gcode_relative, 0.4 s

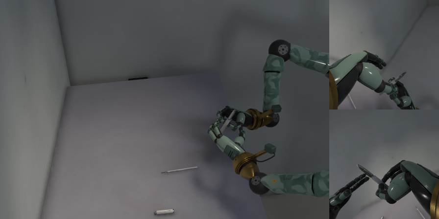R 500 -8 180, 51 86 3, 76 -47 45, 0, tips 15 29 91, 16 45 91, 6 38 52. L 494 48 208, -23 -97 8, -93 19 -32, 56, tips 13 -7 105, 18 -74 106, 3 -76 106. Camera 686 1321 1022, -1 -87 -50, -100 6 -8

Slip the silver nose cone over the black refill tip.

T1 G91 G1 X-1.9 Y2.7 Z17.1 A-14.9 B-2.0 C-1.4 S0.0
T1 M100 (thumb) 0.0 0.1 -0.9
T1 M100 (index) -1.0 1.0 1.0
T2 G91 G1 X-14.2 Y8.5 Z18.3 A6.6 B2.6 C12.2 S34.5
T2 M100 (thumb) 0.0 -4.8 0.3
T2 M100 (index) 0.0 3.6 0.2
T2 M100 (middle) 0.0 3.3 0.1
